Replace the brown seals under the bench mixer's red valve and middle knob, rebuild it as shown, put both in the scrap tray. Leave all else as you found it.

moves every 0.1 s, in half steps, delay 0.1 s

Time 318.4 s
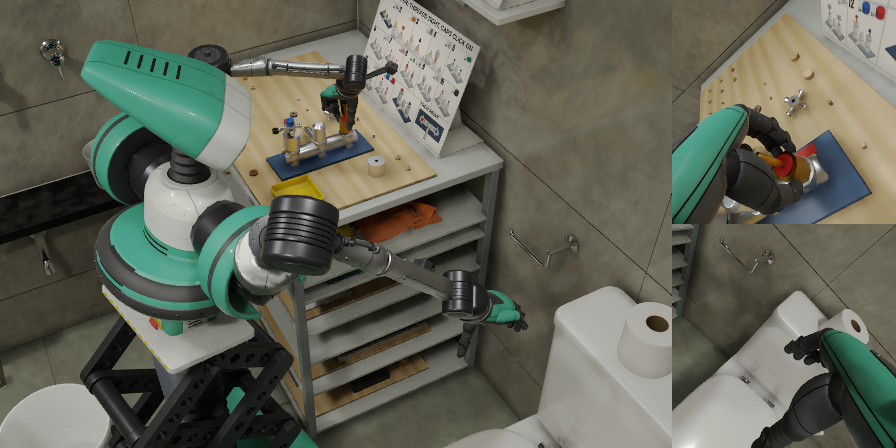C542 R556777484500600501578499563096t515488623i521606624m504606625r487607622l472604602e480675443 L493778662501600500542499409027t515477624i524435625m507435626r490460565l479461559e419726637

L502500500500588500500t501486497i499507498m499506497r500500497l501500497
L500500500500606500500m500506497r500500497e405494526
L500498498500610498500t500486496i499508497l501499498
L500500498500610498500t500484495i498509497m500507497r500500497l500500498
L500500498502610498500t500483495i498510497m500509497l500500498
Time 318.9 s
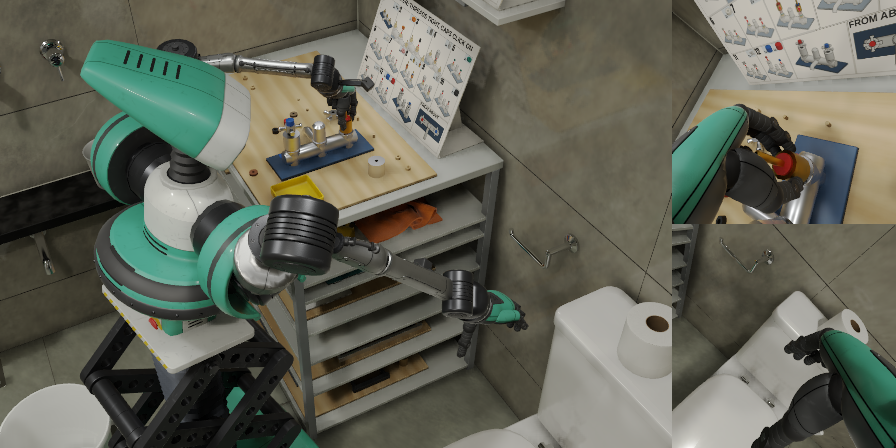C542 R556777484500600501578499563096t515488623i521606624m504606625r487607622l472604602e479675443 L493778662500600499460499409025t516475624i524434625m506434625r491460561l479460555e400725642

L500498498502604498500t500483495r499500497l500500498e440510504
L500498498500596498500l500499498
L500498498500590498500i498511497m500509496r500499498l500499498
L500498498500588498500
L500498498500588498500
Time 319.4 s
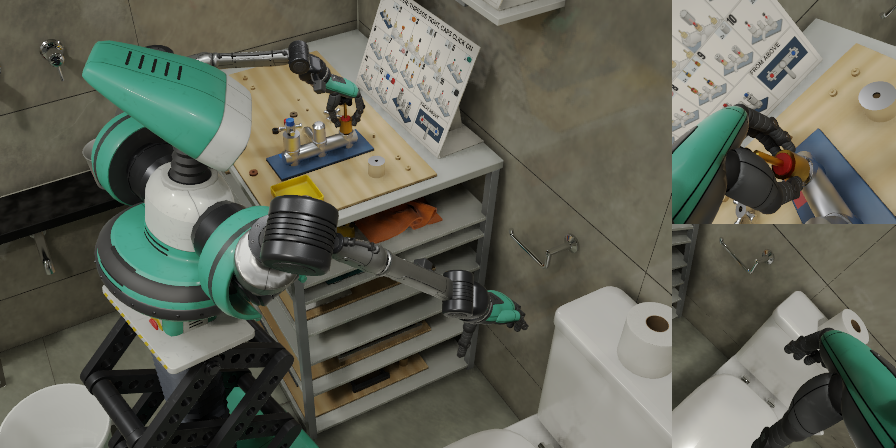C542 R556777484500600501578499563096t515488623i521606624m504606625r487607622l472604602e479676443 L493779662500600501403500477025t516474624i524434625m506434625r490459557l479459552e387729644

L500498500500592498500t500483496r499499499l500499499
L500498500500596500500e560514496
L500498500500602500500
L500498500500604500500t499483495m500509497r500498499
L500498498500572498500
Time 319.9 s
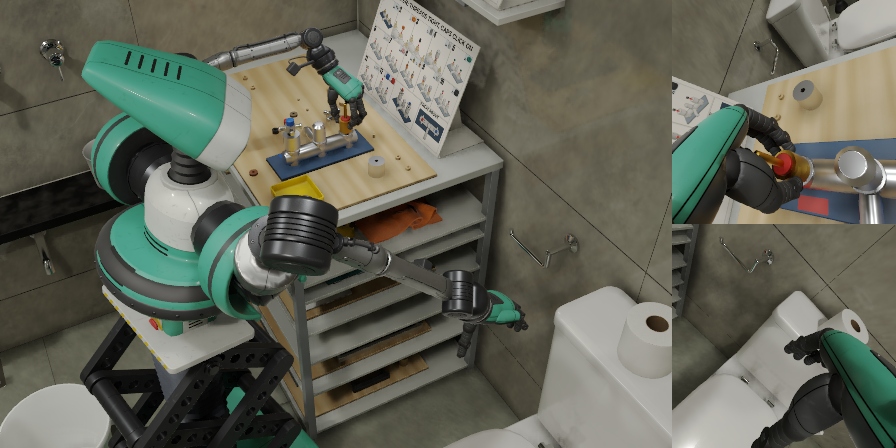C542 R556777484500600501578499563096t515488623i521606624m504606625r487607622l472604602e479676443 L493779662501600500422501563025t516475624i524435625m506435625r490458556l478458551e400733643

L500496498500530500500
hold
hold
hold
hold
hold
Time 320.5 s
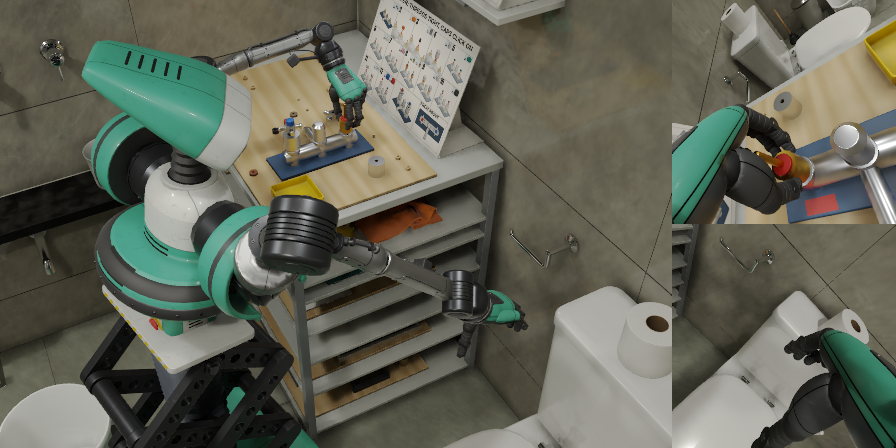C542 R556777484500600501578500563096t515488623i521606624m504606625r487607622l472604602e479676443 L493779662501600499438501579025t515475624i524435625m506435625r490457556l478458551e411734640

L500496500
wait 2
Lt499489497i499506498m500505498
Lt500498500i500501500m500501500
Lt500501500i500499500m500499500
L500496500500492500500t500501500i500499500m500499500
L500498500500454500500t500501500i500498500m500498500e443494516
L498500500500414500500m500498500
L496500498498400500500
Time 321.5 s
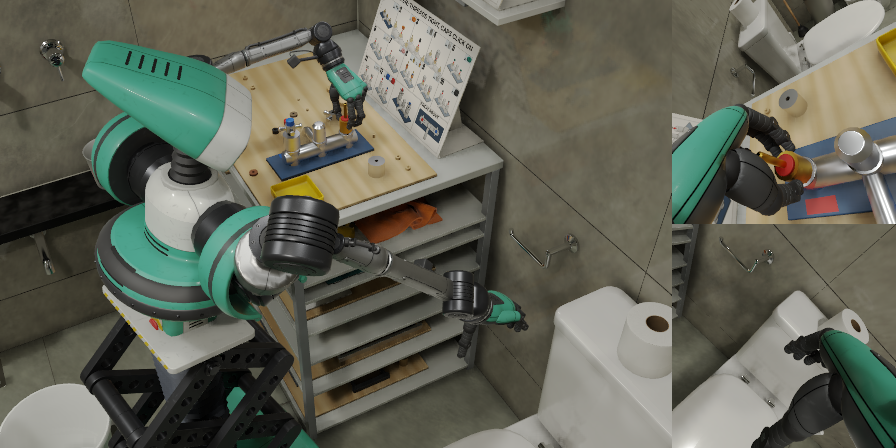C542 R557778484500600501578500563096t515488623i521606624m504606625r487607622l472604602e479676443 L494778662500600500427500569030t515478624i524433626m506433626r490457556l478458551e406733642

L498498498498400498500i500498500m500498500r500501501l500501501
L502500498500404498500t500499500r500501502e442476502
L502500498500410498500l500500501
L500500498500412498500t500499500r500500503l500500503
L500500500500410500500r500500503
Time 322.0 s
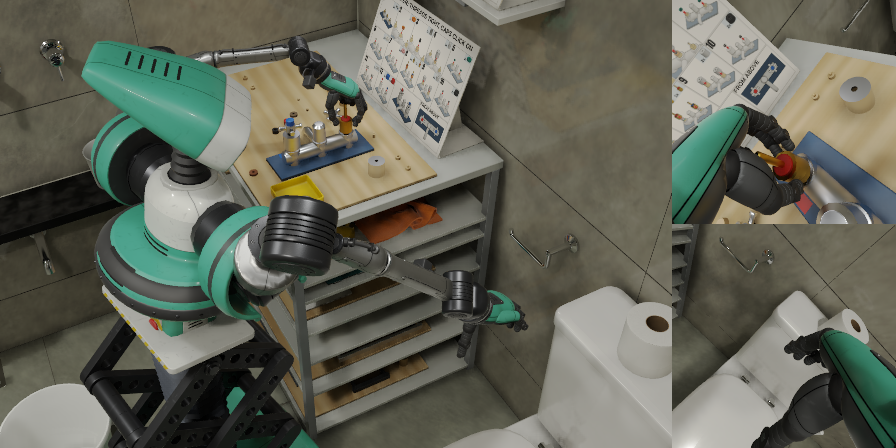C542 R556778484500600501578500563096t515488623i521606624m504606625r487607622l472604602e479676443 L494778662500600500401500485032t515477624i524430626m506431626r490458557l478459552e387729644

L500500500498408500500r500500503l500500503e526498500
L502500500500402500500
L500500502500394502500r500500502l501500502
L500500502500388502500r500500502e586488491
L500500502500388502500r500500502l500500502e599482482
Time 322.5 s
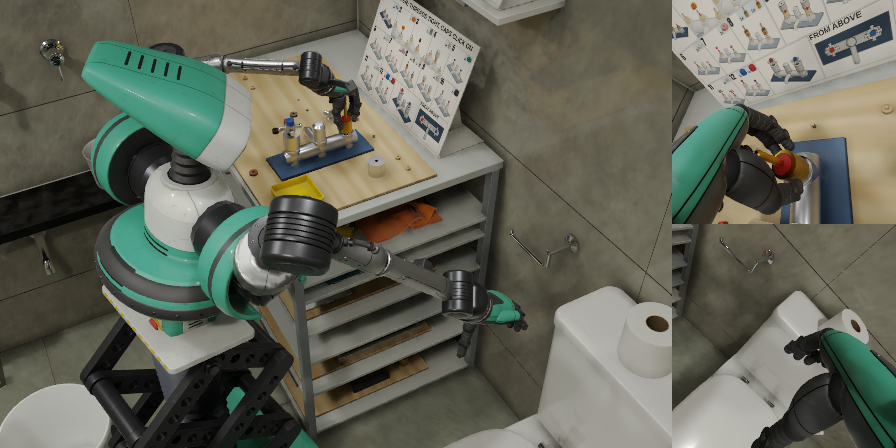C542 R556777484500600501578499563096t515488623i521606624m504606625r487607622l472604602e479676443 L494778662502600499451500413032t515477624i524430626m506430626r490458561l478459556e395727643

L498498502500388504500r500500502
L498498500498392504500l500501501e600496468
L498502498498426502500r500501501
L500500498500470502500t500498500
L498500500t500499500r500501501l501500501
